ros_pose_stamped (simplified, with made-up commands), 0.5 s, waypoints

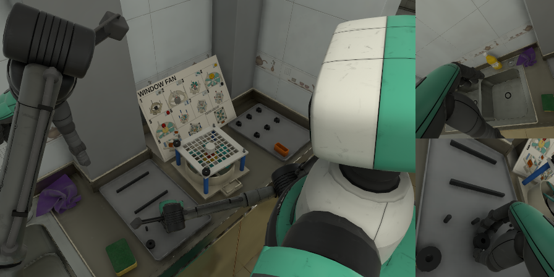R 447 -74 794, 1 2 -100, 67 -74 0, 21, tips 15 28 124, 24 64 125, 6 64 125, -9 40 60, -21 40 55. L 423 173 1387, 0 0 -100, -100 0 0, 96, tips 15 12 123, 21 -106 124, 4 -106 125, -13 -107 122, -28 -104 102. Base. Camera 59 356 1719, 35 -64 -69, -87 -49 1
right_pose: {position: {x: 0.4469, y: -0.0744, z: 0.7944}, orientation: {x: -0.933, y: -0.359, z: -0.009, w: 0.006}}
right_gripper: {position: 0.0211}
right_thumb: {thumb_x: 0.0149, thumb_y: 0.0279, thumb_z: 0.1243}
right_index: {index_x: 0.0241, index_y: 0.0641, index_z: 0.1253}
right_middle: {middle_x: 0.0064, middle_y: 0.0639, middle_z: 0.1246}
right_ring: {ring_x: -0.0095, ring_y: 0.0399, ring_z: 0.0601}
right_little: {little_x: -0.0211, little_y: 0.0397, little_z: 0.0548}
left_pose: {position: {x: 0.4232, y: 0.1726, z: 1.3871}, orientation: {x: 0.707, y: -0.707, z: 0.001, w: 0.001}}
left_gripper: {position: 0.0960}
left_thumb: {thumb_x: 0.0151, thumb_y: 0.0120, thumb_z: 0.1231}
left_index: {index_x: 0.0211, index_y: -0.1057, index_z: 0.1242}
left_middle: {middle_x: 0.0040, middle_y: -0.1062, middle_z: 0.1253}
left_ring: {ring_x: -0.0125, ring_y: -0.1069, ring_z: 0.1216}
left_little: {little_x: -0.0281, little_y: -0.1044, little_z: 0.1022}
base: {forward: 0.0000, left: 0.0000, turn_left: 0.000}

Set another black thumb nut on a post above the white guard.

right_pose: {position: {x: 0.4481, y: -0.0873, z: 0.8271}, orientation: {x: -0.915, y: -0.403, z: -0.006, w: 0.004}}
right_gripper: {position: 0.0063}
right_thumb: {thumb_x: 0.0159, thumb_y: 0.0390, thumb_z: 0.1216}
right_index: {index_x: 0.0228, index_y: 0.0579, index_z: 0.1236}
right_middle: {middle_x: 0.0063, middle_y: 0.0597, middle_z: 0.1231}
right_ring: {ring_x: -0.0104, ring_y: 0.0408, ring_z: 0.0571}
right_little: {little_x: -0.0212, little_y: 0.0409, little_z: 0.0520}
left_pose: {position: {x: 0.4235, y: 0.1724, z: 1.3872}, orientation: {x: 0.707, y: -0.707, z: 0.000, w: 0.000}}
base: {forward: 0.0000, left: -0.0003, turn_left: -0.001}
